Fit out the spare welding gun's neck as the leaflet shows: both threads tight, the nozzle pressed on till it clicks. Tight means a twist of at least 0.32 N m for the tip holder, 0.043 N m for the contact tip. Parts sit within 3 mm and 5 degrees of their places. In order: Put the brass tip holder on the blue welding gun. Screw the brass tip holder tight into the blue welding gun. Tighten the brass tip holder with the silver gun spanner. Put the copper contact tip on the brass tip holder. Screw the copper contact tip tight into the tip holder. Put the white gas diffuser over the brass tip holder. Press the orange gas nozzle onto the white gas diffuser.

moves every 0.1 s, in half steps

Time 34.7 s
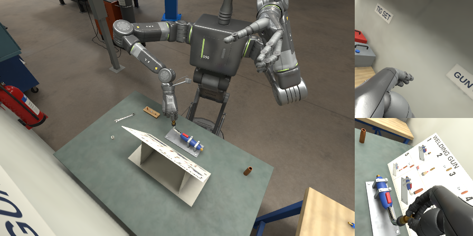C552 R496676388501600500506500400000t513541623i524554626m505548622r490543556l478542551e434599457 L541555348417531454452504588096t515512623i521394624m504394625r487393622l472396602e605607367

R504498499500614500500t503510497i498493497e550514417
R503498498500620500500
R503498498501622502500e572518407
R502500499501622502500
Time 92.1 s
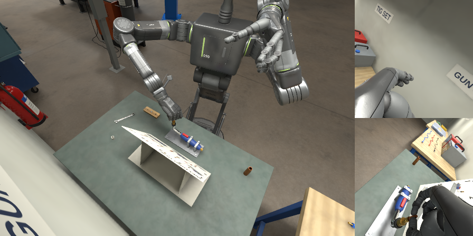C552 R496674386500600500578500437000t518536606i521554608m507545563r490543556l478542551e435596457 L541555348417531454452504588096t515512623i521394624m504394625r487393622l472396602e606606367

R497500502500548500500
R498500501500538500500
R498500504500536500500e538430481
R498500504500534500500e526456488
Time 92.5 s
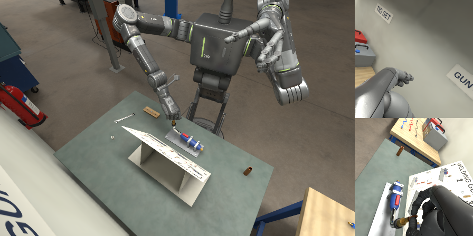C552 R496674386500600500558499419000t518536606i521554608m507545563r490543556l478542551e440582455 L541555348417531454452504588096t515512623i521394624m504394625r487393622l472396602e606606367

R499500506503534500500
R499502506503544500500e469550516
R498502507500566500500e458592517
R496500505498588501500
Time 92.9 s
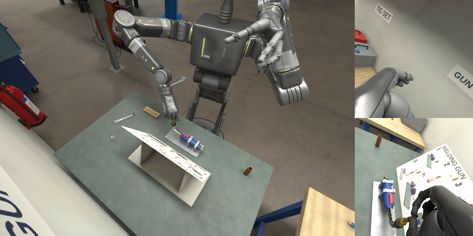C552 R495674386500600500525500403000t517536606i521554608m507545563r490543556l478542551e437588457 L541556348417531454452504588096t515512623i521394624m504394625r487393622l472396602e606606367

R496500505500604500500
R496500505500614500500t502507497i499492495r500501499l500500499
R499500506500620500500e549520420
R499500506500622500500
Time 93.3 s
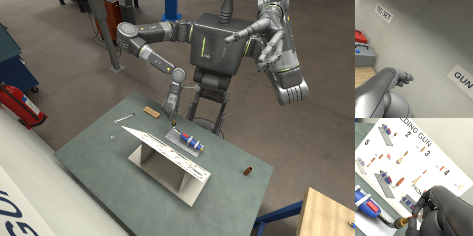C552 R495674387501600500449500414000t519536606i519554608m507545563r490543556l478542551e441597447 L542555348417531454452504588096t515512623i521394624m504394625r487393622l472396602e606606367

R500500507500622500500e577506413
R500500507503620500500t501506497i501494496e579508422
R502500506503620500500t500503499i500497499
R502500506502616499500t499500500i500501500e566506447
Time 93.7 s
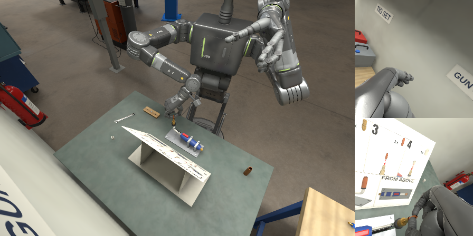C552 R495674388500600499402500480000t519535606i519554608m507545563r490543556l478542551e455600432 L542555348417531454452504588096t515512623i521394624m504394625r487393622l472396602e606606367

R501500504500546500500t500499500i500501500
R500498503501458502500t500498500i499502500
R497498502502396499500t501497500i500503500
R497498502500380500500t500496500i499504500
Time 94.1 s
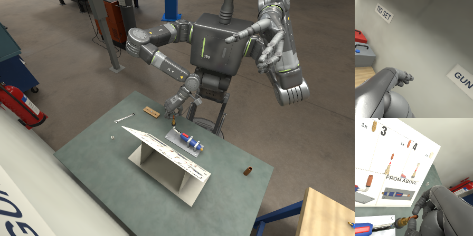C552 R495675387500600500412500452003t519532606i519557608m507545563r490543556l478542551e455596432 L542555348417531454452504588096t515512623i521394624m504394625r487393622l472396602e606606367

R498498501500380500500t500498500i499505500m500499502r500499502l500499501
R500496500500378500500t499501500m500499506r500498504l500499503e429484582
R502496499500378500500m500498507r500496505l501498506
R502496499499378498500t499501500m500500506r500498506l501499504e444482585
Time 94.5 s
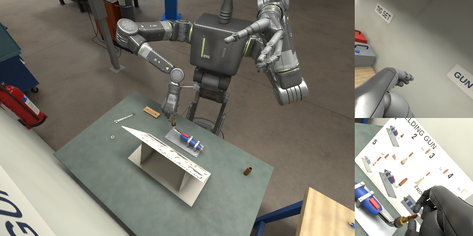C552 R495675387499600501476501403005t518532606i518561608m507543569r490540560l478540555e441593447 L541555348417531454452504588096t515512623i521394624m504394625r487393622l472396602e606606367

R503498500499392498500m500500505r500500504
R503496500499404498500m500501503r500501503l500500502
R503496500499416498500m500500502r500500502e505454516
R502496499499432498500m500500502r500500502
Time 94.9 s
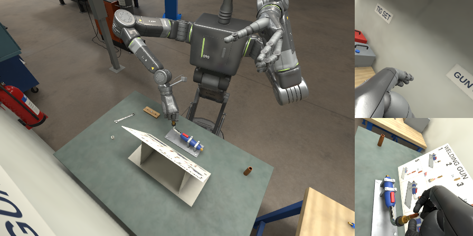C552 R495675387499600501540501408005t518532606i518562608m507543573r490540565l478540557e437587456 L541555348417531454452504588096t515512623i521394624m504394625r487393622l472396602e606606367

R503496498499450498500r500500502l500500502
R503496498499462498500
R500496497497466500500l501500501e492514503
R500496500497464500500
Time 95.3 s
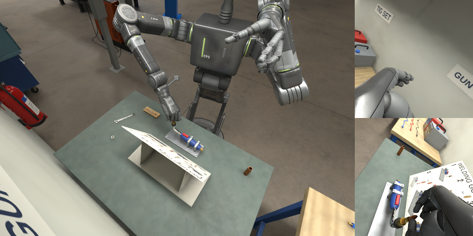C552 R496675386499600500563500423005t518532606i518562608m507543574r490540566l479540559e441581455 L542556348417531454452504588096t515512623i521394624m504394625r487393622l472396602e606606367

R500500503500464500500l501499501
R500498503500456500500e467592513
R501498502501438502500e472614506
R501498502500422500500e487618493 Le500498500
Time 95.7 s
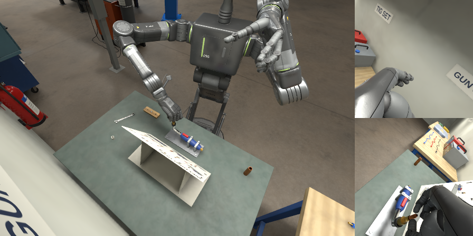C552 R496674386499600500587501450005t518532606i518562608m507543574r490540566l479539560e434599458 L541555348417531454452504588096t515512623i521394624m504394625r487393622l472396602e606606367

R504498502500408500500
R505500504500394500500
R505498504500384500500
R505498504500380500500e564516413
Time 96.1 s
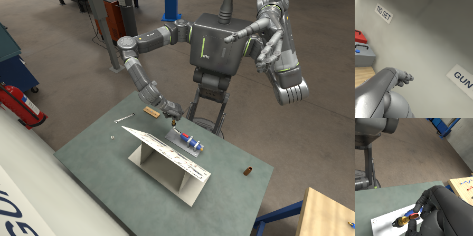C552 R496675387501600500598499521005t518532606i518562608m507543574r490540566l479539560e439613448 L541555348417531453452504588096t515512623i521394624m504394625r487393622l472396602e606606367

R504498502498380501500t500505500i501495500
R502498503500378503500e580496417
R502498506501380504500i501495500
R501498504501378504500t500497500i501495500e575486440
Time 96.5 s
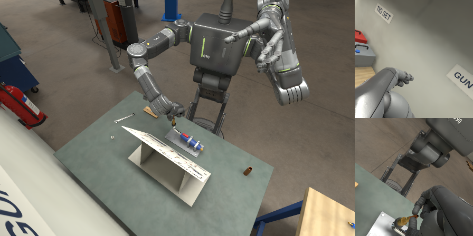C552 R497674387501600500550499586000t518536607i519556608m507543574r490540566l479539560e453614433 L541555348417531454452504588096t515512623i521394624m504394625r487393622l472396602e606606367

R501498504500402503500i500495500
R501498502500448503500t500499499i500500499
R498498501t500503498i500498498m500500499r500500499l500500499
Rt500507497i501495496m500500497r500500497l500500497
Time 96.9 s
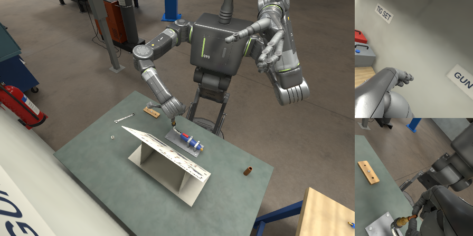C552 R497675388501600500519499598000t518534606i519554607m507543574r490540566l479539559e460613427 L542555348417531454452504588096t515512623i521394624m504394625r487393622l472396602e606606367

Rt500507497i501493496l501500497
Rm500500497r500500497l501500497
Rt501507497i502492496m500500497r500500497l501500497
R498498501498524501500m500500497
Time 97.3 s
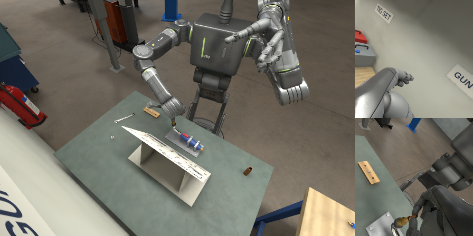C552 R497675387500600500520500598000t518536606i520554608m507543570r491540562l480539555e460613427 L542555348417531454452504588096t515512623i521394624m504394625r487393622l472396602e606606367

R500498500498568501500m500500497r500500497l500500498e465504527
R497498500500604500500m500500497l500500498
R496498498499618498500m500500497r500500497l500501498e429506562
R494498499499622498500
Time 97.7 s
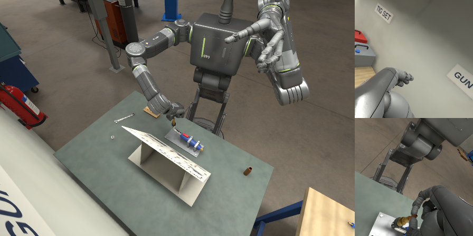C552 R497675387500600500578500563000t517536606i521554608m507543566r491540558l479540553e451614435 L542555348417531454452504588096t515512623i521394624m504394625r487393622l472396602e606606367

R494498499499622498500m500500497r499501498l500501499e425494580
R496498501499622498500
R494498502499624498500e437476586
R494498502499614498500t502507497m500501499r500501499l500501499
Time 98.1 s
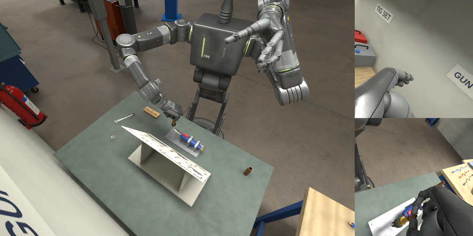C552 R496675386499600500599501484000t517536606i521554608m507543563r490541557l479540552e437611451 L542556348417531454452504588096t515512623i521394624m504394625r487393622l472396602e606606367

R495498504499598498500e470450556
R495498504499584498500
R497498502499576498500m500501500r500502499l500501499
R498498504499566498500e503440510
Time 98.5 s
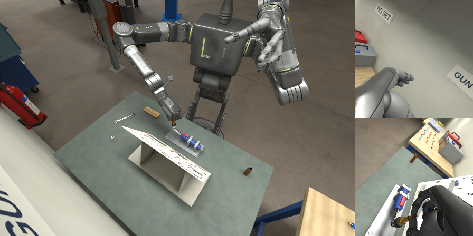C552 R496675386500600500574501433000t518536606i521554608m507545563r490543556l478542551e433601459 L542555348417531454452504588096t515512623i521394624m504394625r487393622l472396602e606606367

R499498506499558498500e515432496
R499498506500554500500
R499500506500556500500
R500500507500562500500
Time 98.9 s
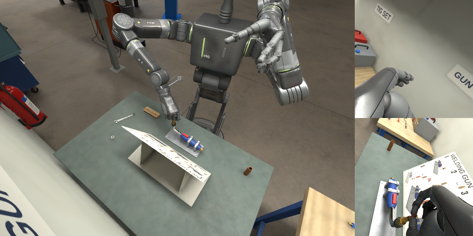C552 R495675386500600500543500410000t518536606i521554608m507545563r490543556l478542550e435592459 L542556348417531454452504588096t515512623i521394624m504394625r487393622l472396602e606606367

R499498506500570500500
R499498506500578500500
R501498504500594500500e520526454
R501498504500610500500e536516432
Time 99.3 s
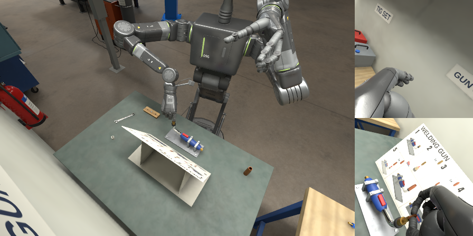C552 R495675387500600500486500401000t518536606i521554608m507545563r490543556l478542550e435598455 L541555348417531454452504588096t515512623i521394624m504394625r487393622l472396602e606606367

R501498504500618500500
R502498506500620500500e566518412
R502498506501622502500
R504498505501620502500t502506497i499493495e576522422
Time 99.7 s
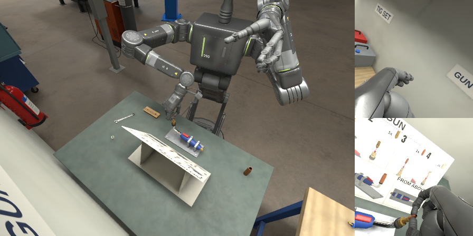C552 R495675388501600499417500444000t518536606i521554608m507545563r490543556l478542550e447602439 L542555348417531454452504588096t515512623i521394624m504394625r487393622l472396602e606606367

R504498505503620500500t501502499i500498499e573516434
R504498505503612500500t500499500i501500500
R502498503503538500500t500499500i502501500
R498498501501450502500t500499500i500502500e478482517
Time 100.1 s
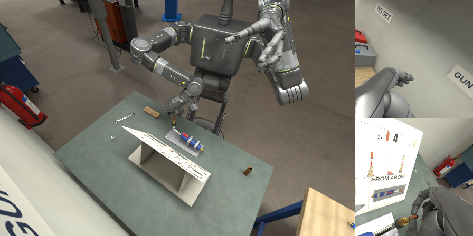C552 R496675387500600500401500487001t518534606i521555608m507545563r490543556l478542550e457605429 L542556347417531454452504588096t515512623i521394624m504394625r487393622l472396602e605606368

R497498502500394500500t500498500i500503500
R497496502500382500500t500496500i500505500e436466561
R498502504501378502500t500496500
R500498503500378500500t500498500i499504500m500499503r500498502l500499502e432480585
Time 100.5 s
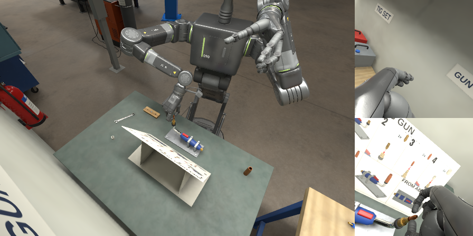C552 R495675387500600500440500420007t518530606i521560608m507545563r490543556l478542551e446600440 L542556348417531454452504588096t515512623i521394624m504394625r487393622l472396602e606606367

R503496500500378500500t500502500i498503500m500499506r500499504l500499503
R502498499500378500500m500500506r500497504l501498506e444482585
R502498499500392500500i498500500m499500506r500499506l501499503
R500498500499408498500m499499505r500500504l500500502
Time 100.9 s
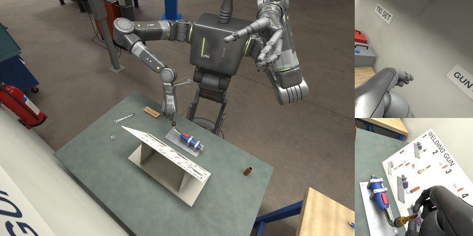C552 R495675387499600501514501401006t518532606i518562608m506544571r490540562l479540556e436596455 L541555348417531454452504588096t515512623i521394624m504394625r487393622l472396602e606606367

R504498502499418498500m500499504r500500504l500500502e497460522
R503496500499430498500m500500502
R502494499499442498500r500500502e512468496
R502496499499450498500l500500502e499510498
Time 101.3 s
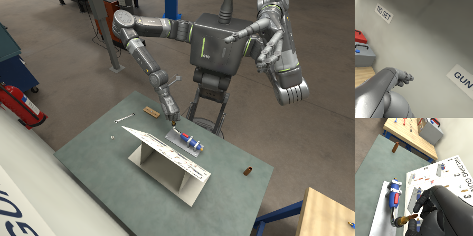C552 R495675387500600500557500418005t518532606i518562608m506543574r490540565l478540558e436588457 L542555348417531454452504588096t515512623i521394624m504394625r487393622l472396602e606606367

R502498499500452500500e482546509
R501500502500450500500e477574510
R501500502500438500500l501499501e481596505
R501498502500426500500e494606492
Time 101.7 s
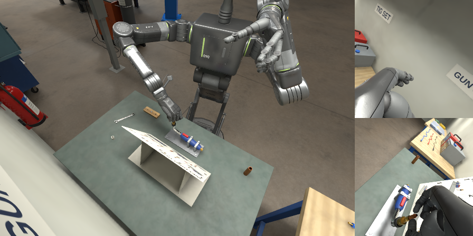C552 R496675386500600500584500446005t518532606i518562608m506544574r490541566l479539560e433601459 L541555348417531454452504588096t515512623i521394624m504394625r487393622l472396602e606606367

R502498503500414500500
R505500504500400500500
R507498502498388501500
R507498502500380500500
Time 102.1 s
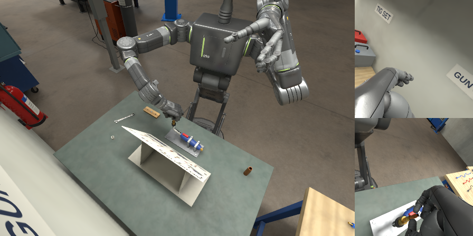C552 R496675387500600500599500513005t518532606i518562608m506544574r490541566l479539560e437615450 L541555348417531453452504588096t515512623i521394624m504394625r487393622l472396602e606606367

R505498504500380500500t499503500i500496500e568506415
R504498505501380502500t500505500i501494500
R501498504498378504500
R501498504498378504500t500499500i500494499e578490431
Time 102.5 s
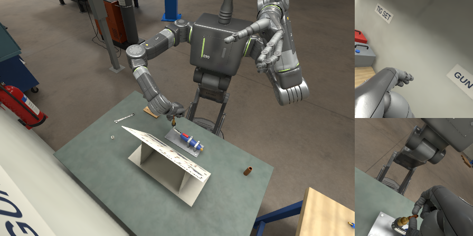C552 R497675387501600500557500582000t518536607i519556608m506544574r490541566l479539560e451616434 L541555348417531454452504588096t515512623i521394624m504394625r487393622l472396602e606606367

R501498504500390503500t500497499i500494499e566478447
R500498503501430504500t500500499i500498499
Rt501505497i501497497m500500498r500500498l500500498
Rt500508496i501494495m500500497r500500497
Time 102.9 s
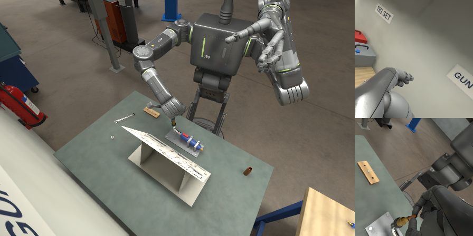C552 R497675388501600501519499598000t518535606i519554608m506544573r490541565l479539559e460613427 L542555348417531454452504588096t515512623i521394624m504394625r487393622l472396602e606606367

Rt500504498i501496497m500500497l501500497
R497498502498500501500t500501500i501498499m500500497r500500497
R498498501498528501500i501497498m500500497r500500497l501500497e487494510
R498498501498572501500i500498499m500500497
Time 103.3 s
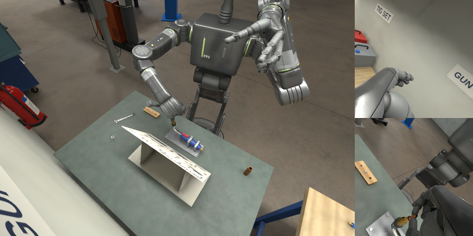C552 R497675387500600500531500595000t518535606i519554608m506544569r491540561l480539555e459613428 L542555348417531454452504588096t515512623i521394624m504394625r487393622l472396602e606606367

R497498500500606500500t500503499i500496498m500500497r500500497l500500498
R497498500499618498500t500504499i500495498m500500497l500501498e427508563
R497498500499622498500t501505498m500500497r499501498
R497498500499622498500i501494497r499501498l500501498e425494583
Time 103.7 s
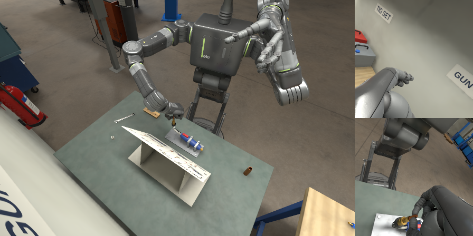C552 R497675387499600500590501543000t517536606i519554608m506544565r490541558l479540553e446614439 L542555348417531454452504588096t515512623i521394624m504394625r487393622l472396602e606606367

R496498501499622498500t501506497i501493496m500501498
R496498501499620498500i501492496r500501498l500501499e438478587
R496498501499612498500t501507497i502492495l500501499e453466574
R496498501499596498500r500501499e472452552
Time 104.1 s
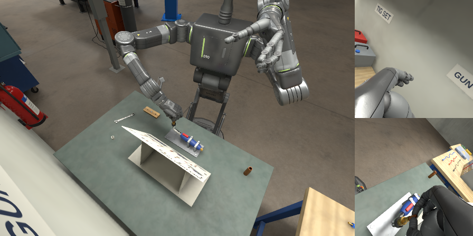C552 R496675386499600501594501466000t517536606i519555608m506545563r490542556l478541551e435610454 L542555348417531454452504588096t515512623i521394624m504394625r487393622l472396602e606606367

R497498502499584498500r500502499
R498498504497574500500e494442522
R498498504497564500500e503438510
R498498504499558498500e512438499
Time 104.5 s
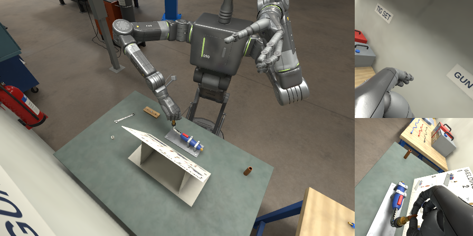C552 R495675386500600500566500425000t517536606i520555608m506545563r490543556l478541551e433599459 L541556348417531454452504588096t515512623i521394624m504394625r487393622l472396602e606606367

R499498506500556500500
R499498506500556500500
R499498506500566500500
R499498506500574500500
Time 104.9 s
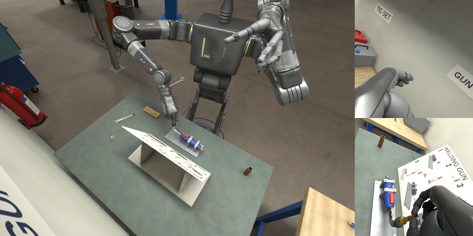C552 R495675386500600501530501404000t517536606i520555608m506545563r490543556l478541551e434595459 L541556348417531454452504588096t515512623i521394624m504394625r487393622l472396602e606606367

R501498504500582500500e508528474
R501498504498596501500
R501498504498610501500e543516427
R501498504500618500500
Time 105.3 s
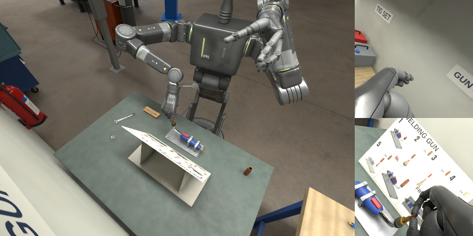C552 R495675387500600500462500407000t517536606i520554608m506545563r490543556l478541551e438600450 L541555348417531454452504588096t515512623i521394624m504394625r487393622l472396602e606606367

R501498504500620500500e566516412
R502498506500620500500
R504498505501622502500t502505498i500494497e573518424
R502498503503622500500t501502499i500498499e574516436
